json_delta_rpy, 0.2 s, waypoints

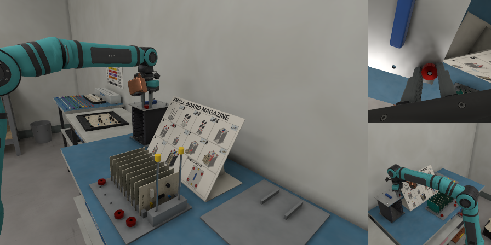R 745 55 214, 1 0 -100, 44 -90 1, 25. Base. Camera 120 -718 463, 72 61 -32, 66 -75 4

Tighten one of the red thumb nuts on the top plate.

{"arm": {"position": {"x": -0.5, "y": 0.6, "z": -0.1}, "rotation": {"roll": 0.0, "pitch": 0.1, "yaw": -4.2}, "grip": 0.12}}
